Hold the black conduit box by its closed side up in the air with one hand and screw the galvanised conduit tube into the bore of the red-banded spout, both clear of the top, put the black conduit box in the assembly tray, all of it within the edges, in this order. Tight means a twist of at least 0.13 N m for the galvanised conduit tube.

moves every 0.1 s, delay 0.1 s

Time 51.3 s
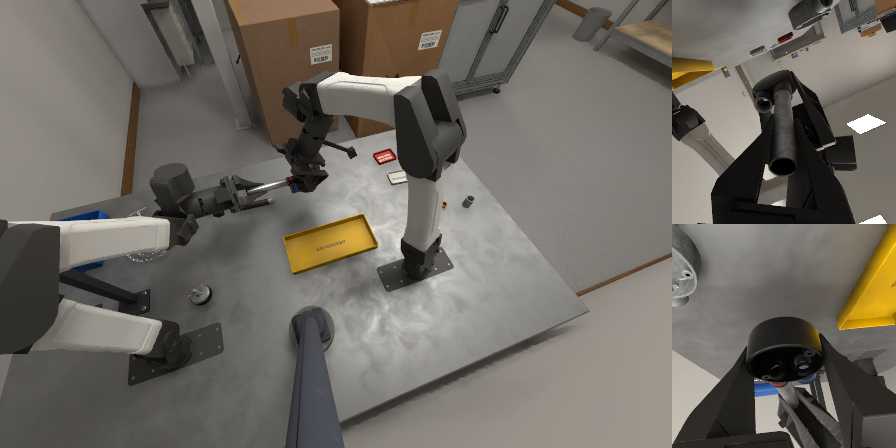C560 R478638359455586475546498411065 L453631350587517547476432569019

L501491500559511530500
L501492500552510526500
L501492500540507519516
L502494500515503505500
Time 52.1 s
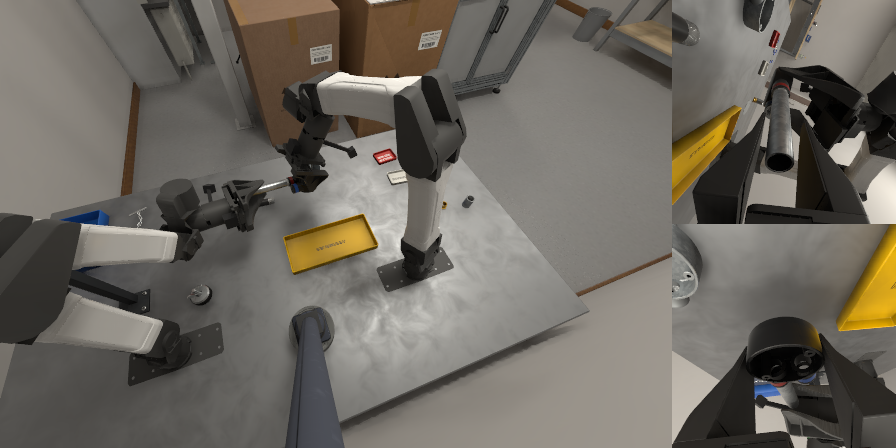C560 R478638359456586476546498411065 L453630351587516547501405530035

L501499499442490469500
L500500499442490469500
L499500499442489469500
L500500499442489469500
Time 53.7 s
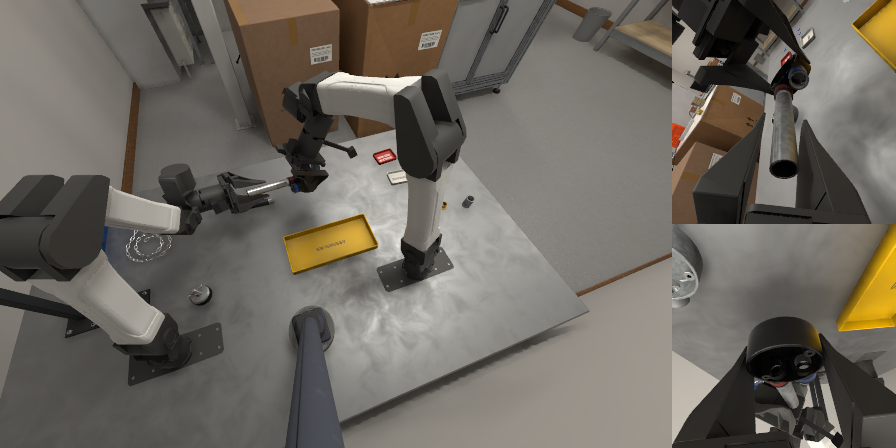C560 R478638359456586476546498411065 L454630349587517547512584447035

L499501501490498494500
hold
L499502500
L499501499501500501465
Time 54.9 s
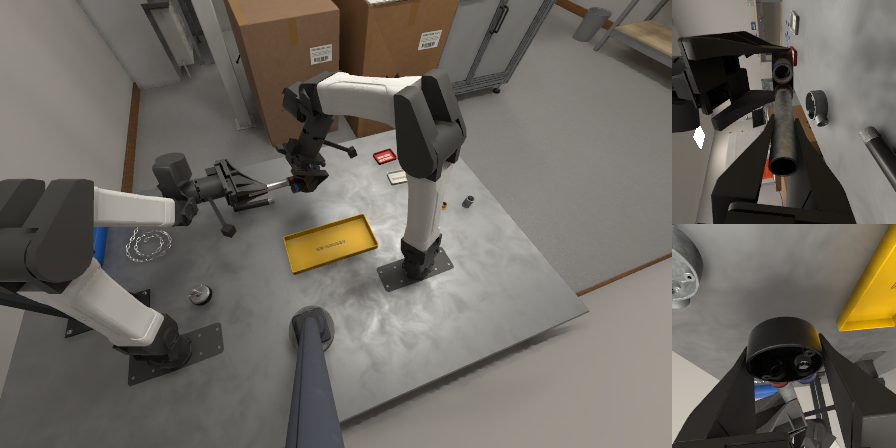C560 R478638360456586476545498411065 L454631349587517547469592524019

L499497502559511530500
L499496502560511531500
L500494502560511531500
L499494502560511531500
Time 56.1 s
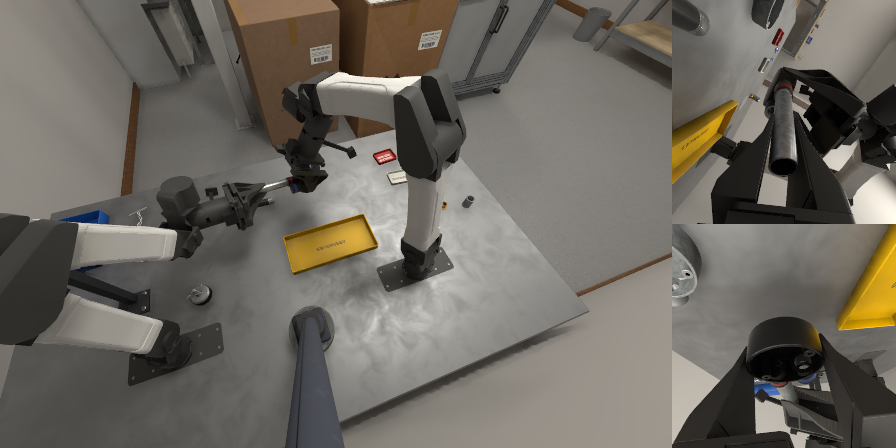C560 R478638359456586475546498411065 L454631351587516546506403524019

L501491500516503505500
L501492501489498491500
L500496501465493480500
L498498502451491474500
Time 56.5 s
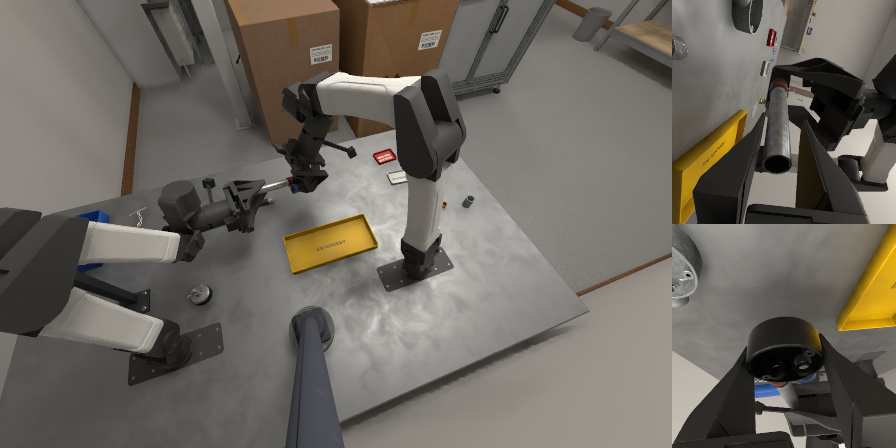C560 R478638359456586476546498411065 L454629351588515546509401514035

L499499500444490471500
L501500499442490470500
L500501499441490469500
L499500499441489469500
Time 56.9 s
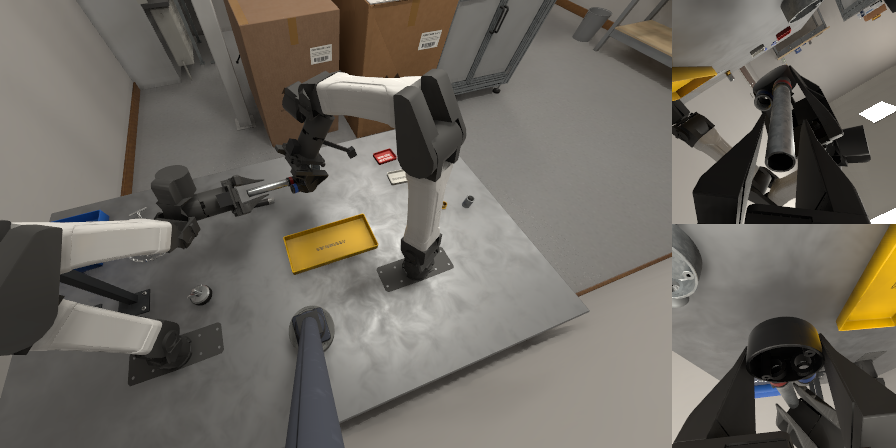C560 R478638359456586476546498411065 L454630350587516547471440574035

L499500499441489469500
L500500498441489469500
L500502498441489469500
L500502498441489469500
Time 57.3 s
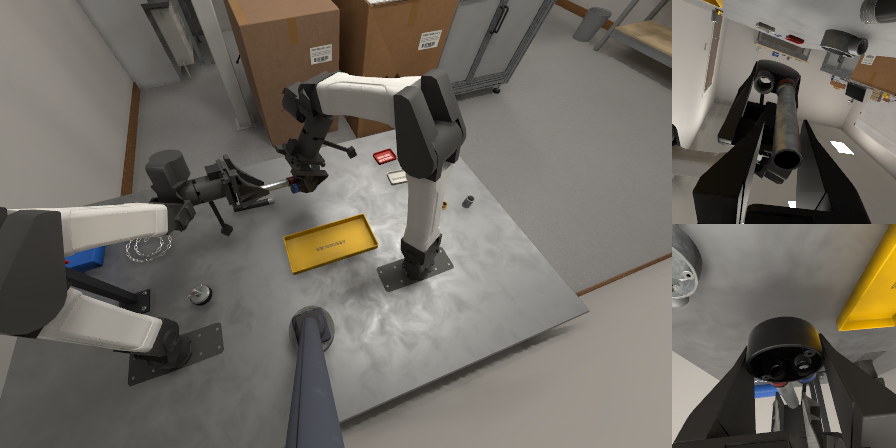C560 R478638359456586476546498411065 L454630350587516547451521584035

L500502499441489469500
L500500499442489469500
L500500500442489469500
L500499500442489468500
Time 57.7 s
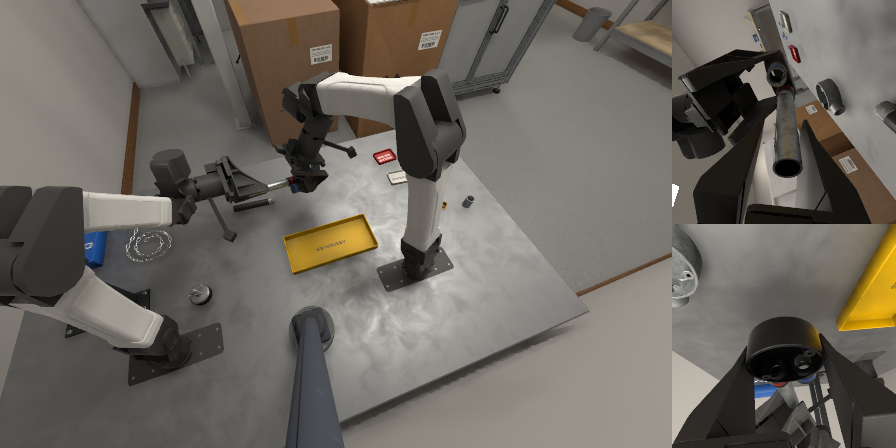C560 R478638359456586476546498411065 L454631349587517547465588533035

L500500501441488468500
L500500500442488470500
L500501499450490474500
L498501500463492480465
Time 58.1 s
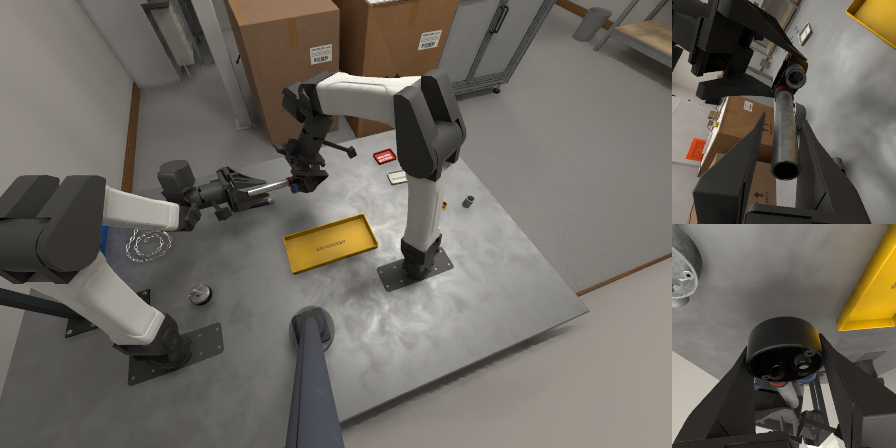C560 R478638359456586476546498411065 L454630349587518547504591458035

L498502501489497494500
L500502500515503508500
L499501501537507520500
L500501501549510527500
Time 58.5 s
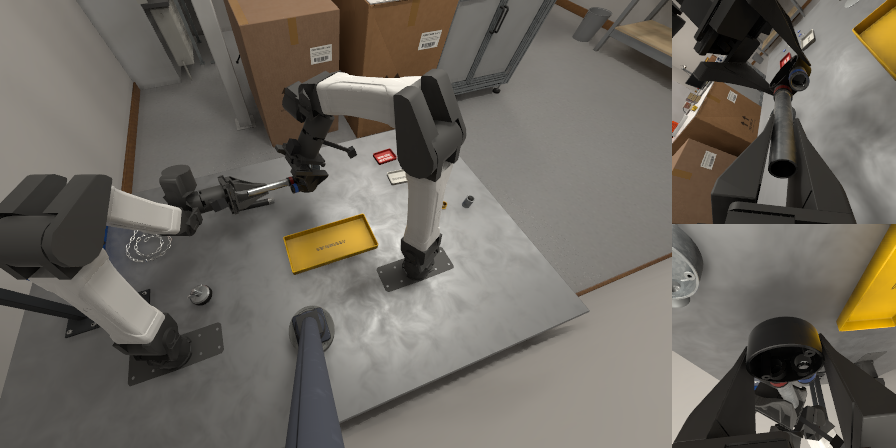C560 R478638360456587476546498411065 L454631349587517547508588453019

L500500501556511530500
L498499502558511530500
L498498502559511531500
L498497503560512531500
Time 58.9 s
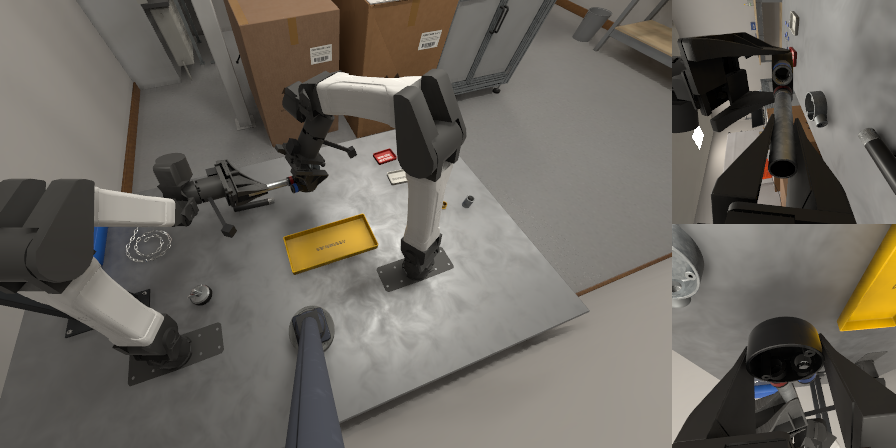C560 R478638360456586476545499411065 L454631349587517547470593523019

L498495503560512531500
L499494503561512531500
L499493503562511531500
L499493502562511531500
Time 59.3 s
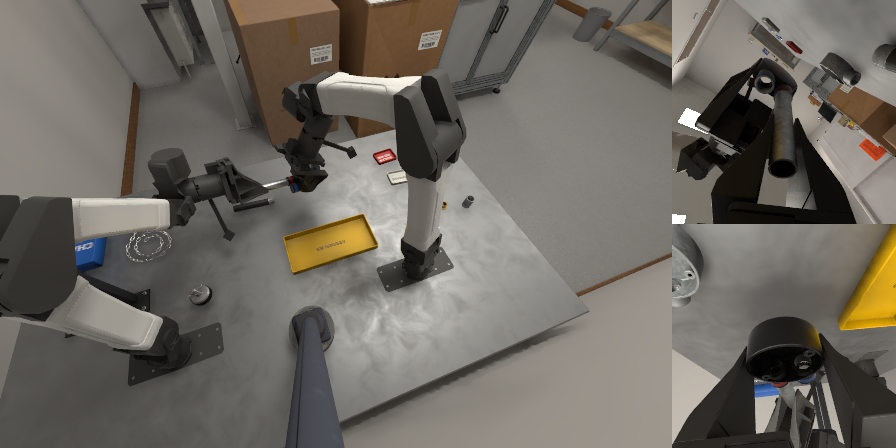C560 R478638360455586476545499411065 L454632350587517546451533580019

L500492502561511530500
L500491502561512530500
L501490502561512530500
L501490501562511530500
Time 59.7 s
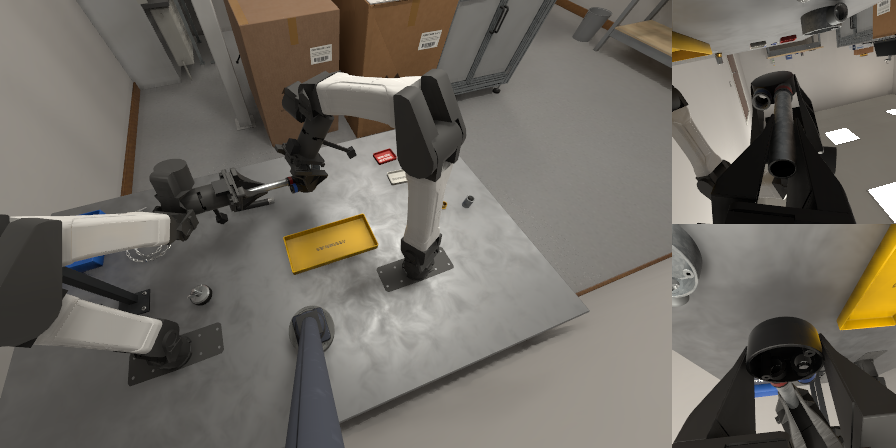C560 R478638359455586476546498411065 L454631351587517546467450580019

L501490501562511530500
L501489500562511530500
L501489501554510525500
L501489500543508520500
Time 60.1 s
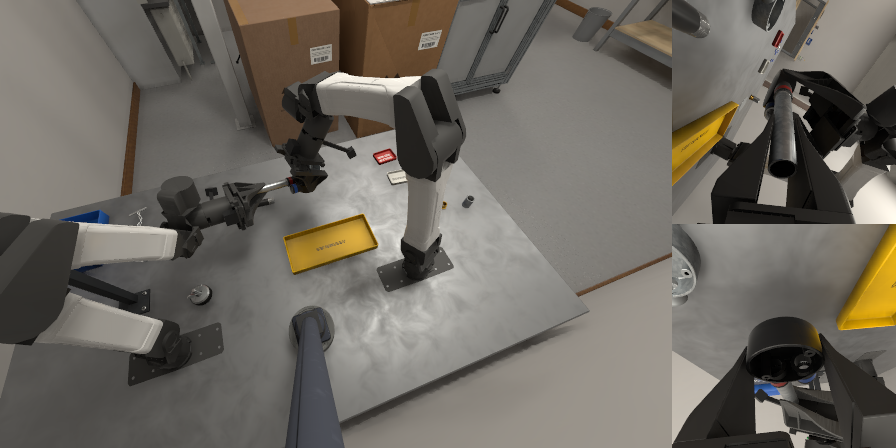C560 R478638359456586475546498411065 L454631351587517547506403524019

L503490500528505512500
L502490499515503505500
hold
hold
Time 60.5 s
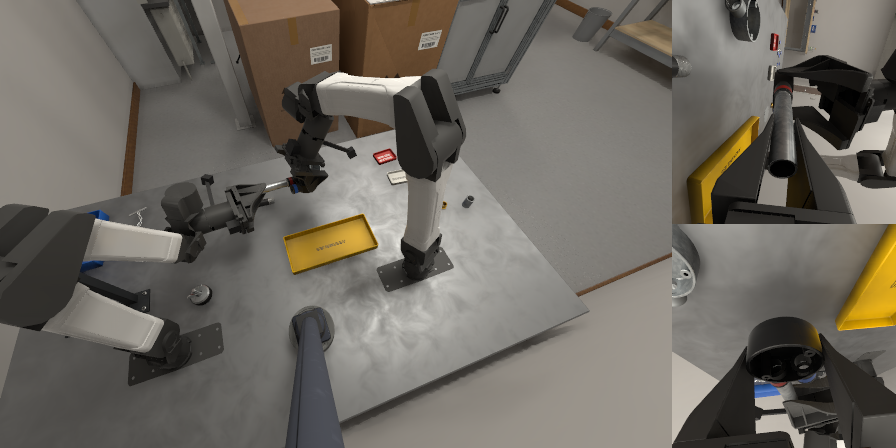C560 R478638359456586475546498411065 L454630351587517547521402496019

L501491501493499493516
L501492501479497486500
L500493501463493478500
L499496501451491473500
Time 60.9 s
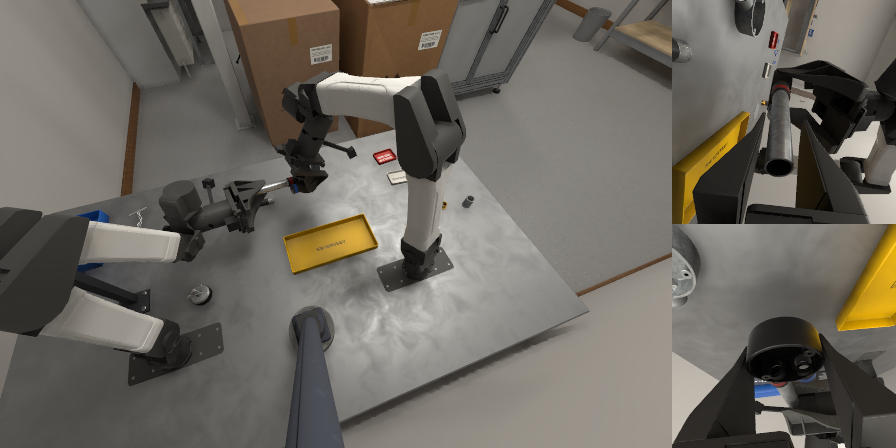C560 R478638359456586475546498411065 L454630351587516546510402515035

L500498500444490470500
L501500499442491469500
L500501498441490469500
L499500498442490469500
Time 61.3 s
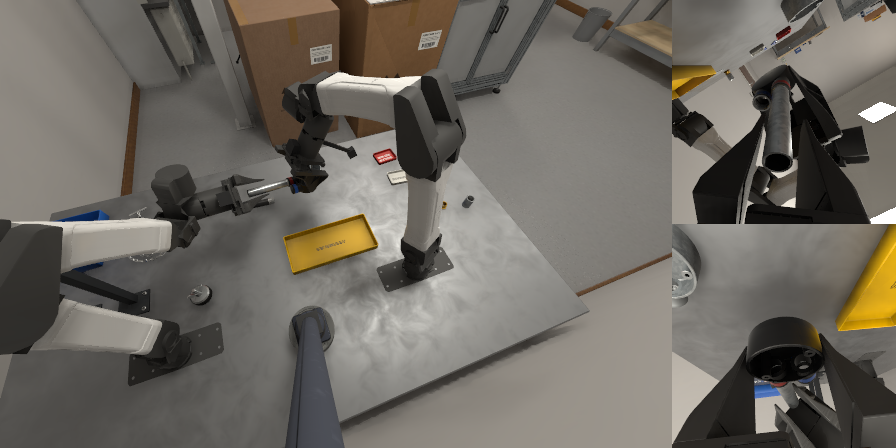C560 R478638359456586475546498411065 L454630351587515546471440575035

L500501499442490469500
L500502499441489469500
L500502499441489470500
L500502498442489470500
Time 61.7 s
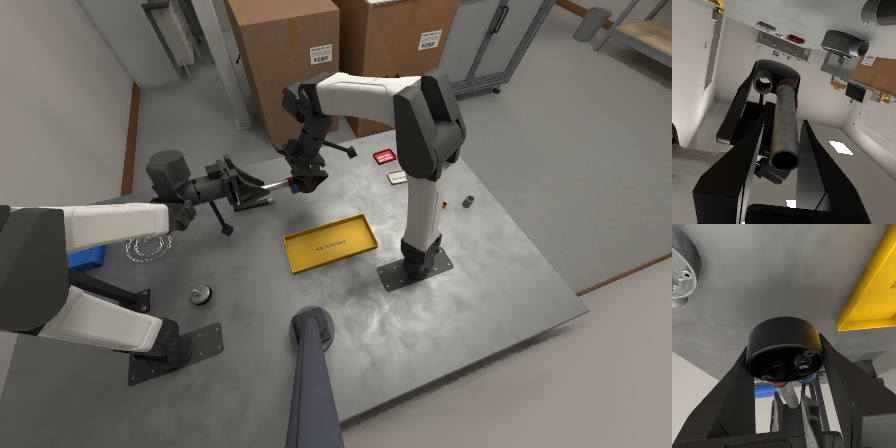C560 R478638359456586475546498411065 L454630350587516547451522584035

L500502499442489469500
L500501499442489469500
L500500500442489469500
L500499500443489469500
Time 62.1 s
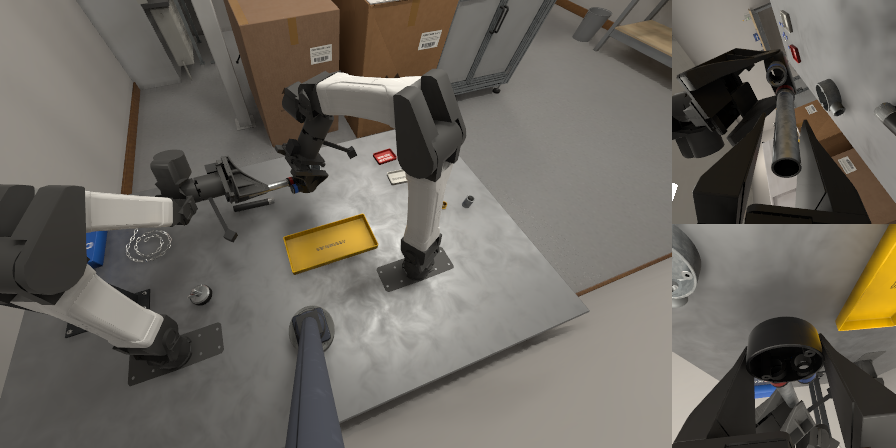C560 R478638359456586475546498411065 L454631349587517547466588532035

L500499500443489470500
L499500500444489470500
L499501499450490474500
L499502499463493480465
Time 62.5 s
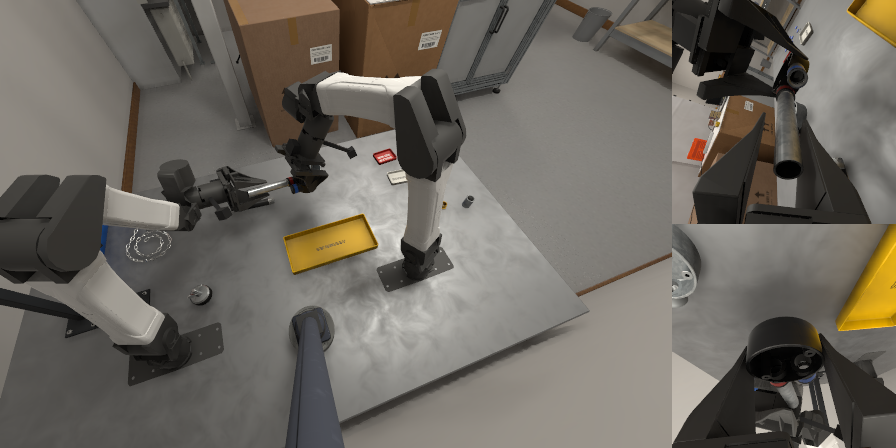C560 R478638359456586475546498411065 L454630349587517547504591459035

L499501500488498494500
L499501501515503508500
L500501501537507520500
L500501500550510526500
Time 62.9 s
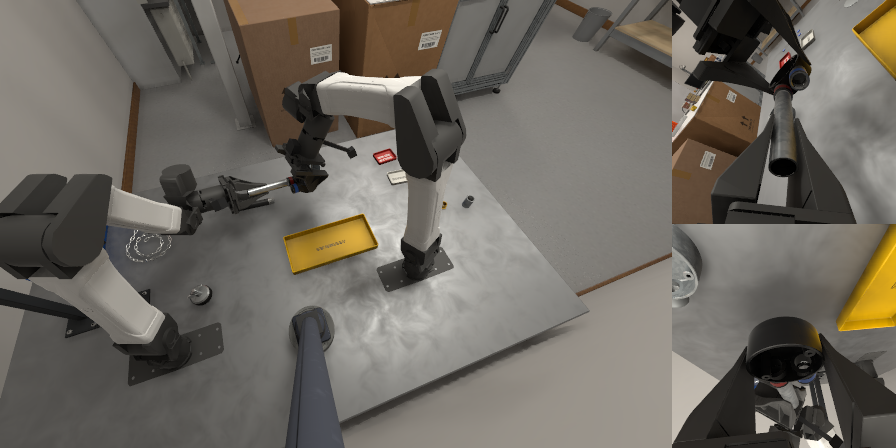C560 R478638359456586476546498411065 L454631349587517547508588453019

L500500501556511530500
L499499502558511531500
L498499503559511531500
L498498503559511530500
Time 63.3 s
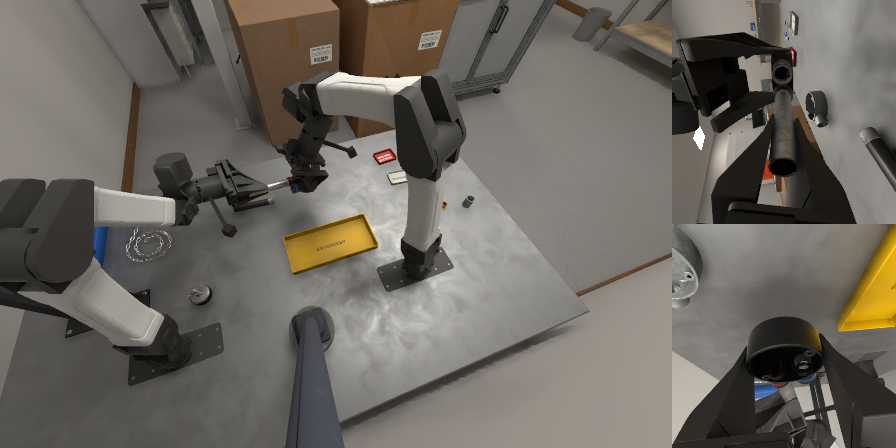C560 R478638359456587476546498411065 L454631349587517547469592524019

L498496503559511530500
L498495503559511530500
L499494503560511531500
L499493502561511531500
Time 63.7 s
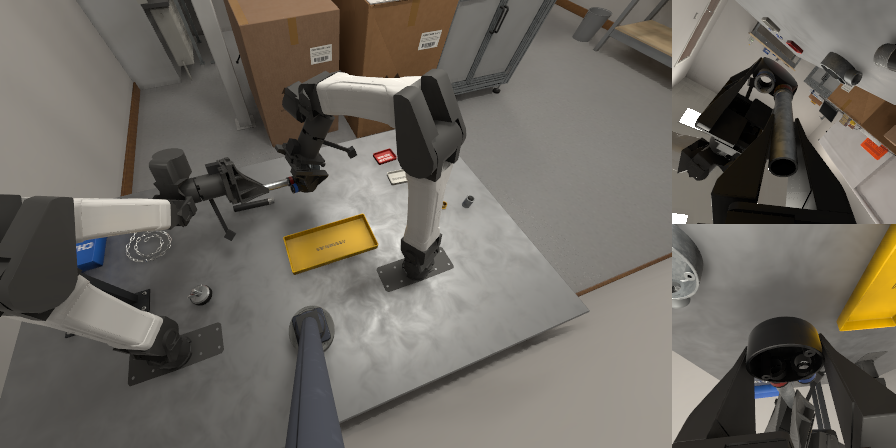C560 R478638360456587476545498411065 L454632350587517546451533580019

L499492502561511530500
L500492502561511530500
L501491502562511531500
L500491502562511531500
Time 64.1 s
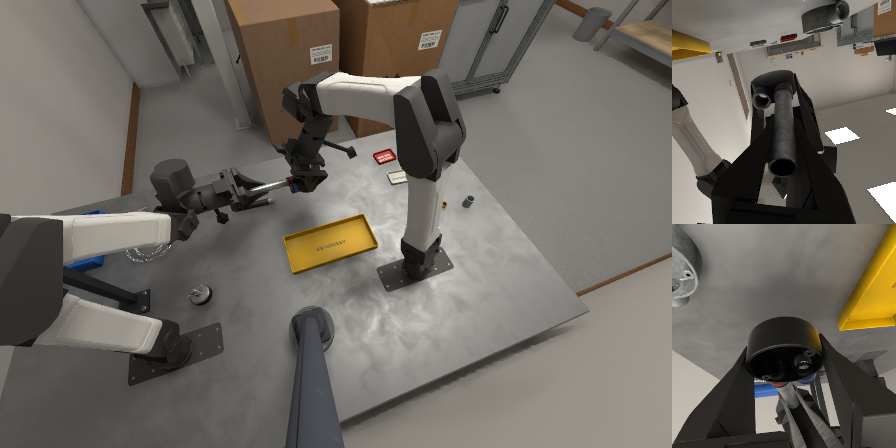C560 R478638359456586476546498411065 L454631351587516546467450580019

L500491501562511530500
L501490501561511529500
L501490501555509526500
L501491501542507519516
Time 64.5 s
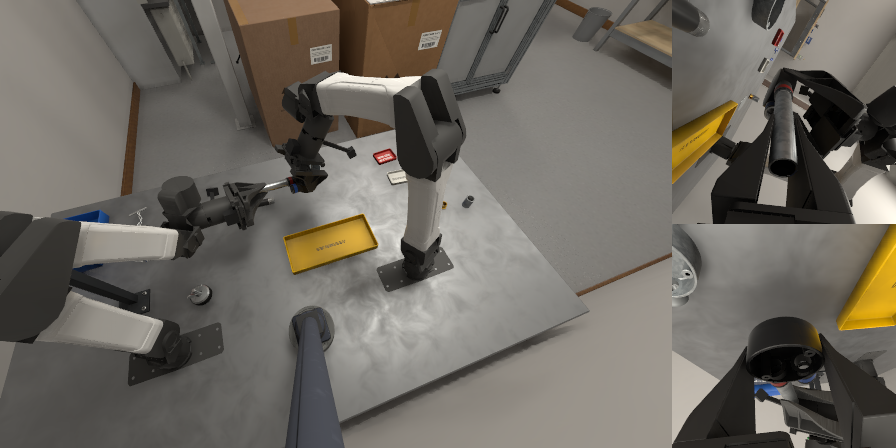C560 R478638359456586476546498411065 L454631351587516546505403524019

L500491501516502506500
L501492500489498492500
L499495501466493480500
L499498501451491474500
